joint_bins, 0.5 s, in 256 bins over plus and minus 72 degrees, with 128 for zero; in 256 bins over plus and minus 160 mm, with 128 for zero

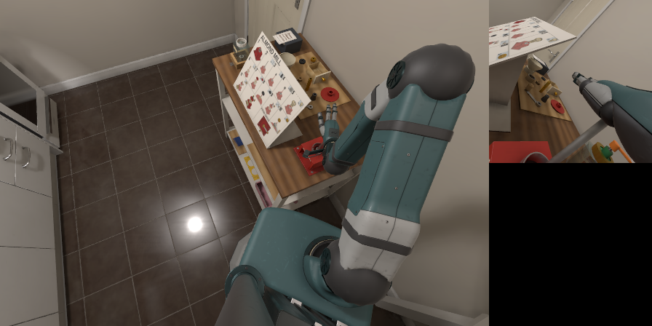R joints -9 47 135 -67 0, 545 91 999, 46 7 -88, 87 14 47, 30, tips 55 104 74, 27 143 97, 4 154 102. Torso joints 797. Base. Head 24 66. Camera -7 197 1726, 37 16 -91, 40 -92 0

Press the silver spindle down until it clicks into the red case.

126 130 127 127 128 79 128 128 128 128 128 128 128 128 128 128 128 128 128 128 128
